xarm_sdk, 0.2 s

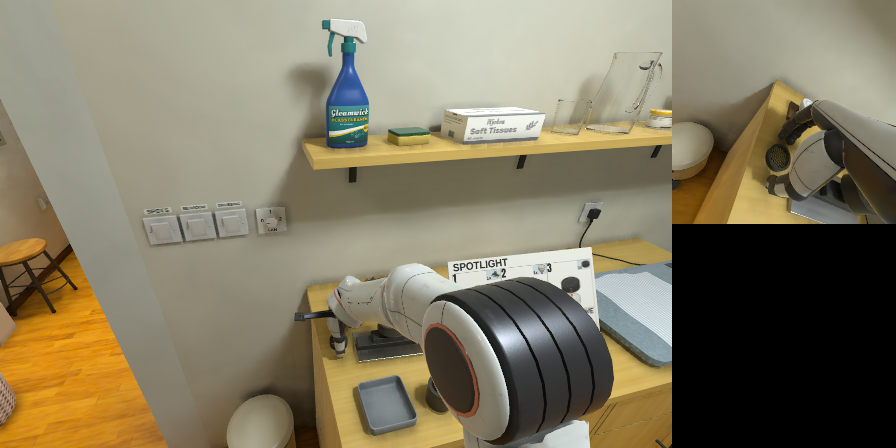R 633 293 902, 0 0 -100, 97 25 0, 73, tips 21 19 177, 34 113 178, 9 114 178, -14 58 90, -31 56 82. Base. Camera 31 176 1599, 86 18 -48, 20 -98 0
arm.set_servo_cartesian([632.9, 293.4, 902.3, 180.0, 0.2, 104.2])
arm.set_gripper_position(453)
arm.move_thumb(21.2, 19.5, 176.7)
arm.move_index(33.8, 113.2, 178.4)
arm.move_middle(9.3, 113.7, 178.4)
arm.move_ring(-13.9, 58.0, 90.4)
arm.move_little(-30.6, 56.2, 81.7)
base.move(0.0, 0.0, 0.0)

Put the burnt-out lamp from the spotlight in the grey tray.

arm.set_servo_cartesian([632.1, 292.9, 917.2, 180.0, 0.2, 104.2])
arm.set_gripper_position(455)
arm.move_thumb(21.3, 19.6, 176.7)
arm.move_index(33.8, 113.4, 178.4)
arm.move_middle(9.2, 113.8, 178.4)
arm.move_ring(-13.9, 58.0, 92.8)
arm.move_little(-30.5, 55.8, 84.1)
base.move(0.1, -0.1, 0.0)
